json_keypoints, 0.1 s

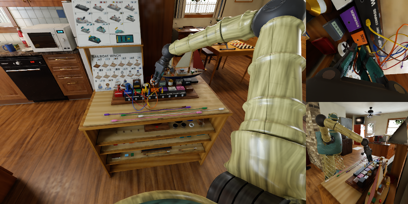R 836 -477 155, 31 17 -93, -47 88 0, 11. Base. Head -29 39. Camera 124 -43 619, 67 -38 -64, -49 -87 0
{"arm": {"points": [798.1, -497.5, 267.5, 843.0, -490.5, 155.4, 828.6, -463.3, 155.6]}, "base": [0.0, 0.0, 0.000], "head": [-0.514, 0.689]}

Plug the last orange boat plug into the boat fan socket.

{"arm": {"points": [795.5, -500.6, 242.1, 837.5, -488.6, 129.9, 828.1, -470.9, 130.1]}, "base": [0.1, 0.0, 0.000]}
